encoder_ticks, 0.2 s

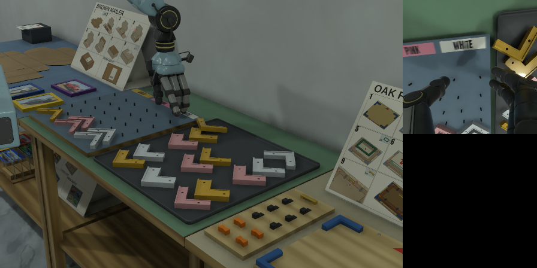R joints -59 57 -39 94 44 46 83, 663 382 72, 0 -3 -100, 14 -99 3, 88, tips 0 -57 176, 30 55 178, 0 55 178, -30 125 157. Torso joints 563. Base. Camera 117 -1204 693, 36 85 -40, 92 -39 1
1378,2697,1609,3116,2553,2575,2989,88,0,-57,176,30,55,178,0,55,178,-30,125,157,563,0,0,2048

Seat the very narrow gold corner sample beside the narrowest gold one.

1428,2730,1572,3074,2586,2617,3085,89,0,-57,176,30,55,178,0,54,178,-30,126,156,561,0,0,2048
